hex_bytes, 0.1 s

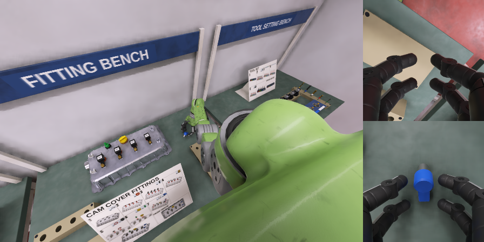R 46 810 528, -27 91 -30, -75 0 67, 38, tips 19 -27 147, 18 26 147, -18 27 147, -18 -27 147. L -461 647 -283, 0 100 0, -46 0 -89, 16, tips 18 16 147, 18 -16 147, -18 -16 147, -18 17 147. Base. Head -38 52. Camera 814, 0 78 62, 100 0 0

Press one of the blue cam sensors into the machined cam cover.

800800800800800800C278008348008007D87FF8007CB7FF8008357FF800800800800800800DE1800800800800800800800800800800800800800800800800800
